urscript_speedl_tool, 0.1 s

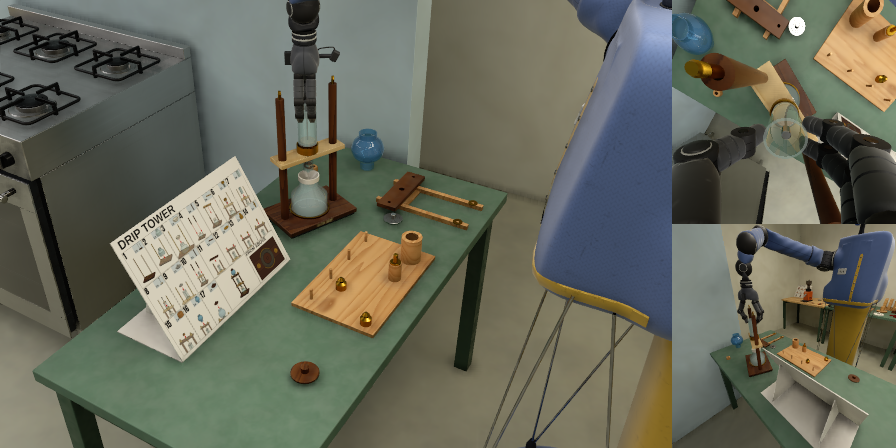R -75 811 1686, 1 100 -1, 0 -1 -100, 41, tips 0 -32 176, 15 31 178, -15 31 178. Base. Camera 1136, 0 57 82, 100 0 0

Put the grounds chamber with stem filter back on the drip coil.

speedl(in_tool([-0.002, -0.008, 0.031, 0.00, 0.00, 0.00]), a=5)
rq_move(212)
set_thumb([0.000, 0.000, 0.000])
set_index([0.000, 0.000, 0.000])
set_middle([0.000, 0.000, 0.000])
set_base([0.000, 0.000, 0.00])
